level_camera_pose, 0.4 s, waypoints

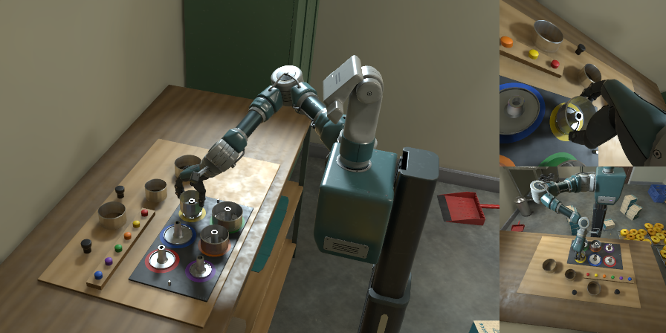R -133 1061 1322, 1 100 0, -83 1 56, 61, tips 15 11 125, 24 87 125, 5 87 125, -10 42 56, -22 42 51. Base. Camera 1135, 2 58 82, 100 -4 0
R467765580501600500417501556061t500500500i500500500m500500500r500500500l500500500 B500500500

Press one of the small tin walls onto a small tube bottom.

R467766580501600500417500556046t507561472i497464493m500468490r500499501l501500500
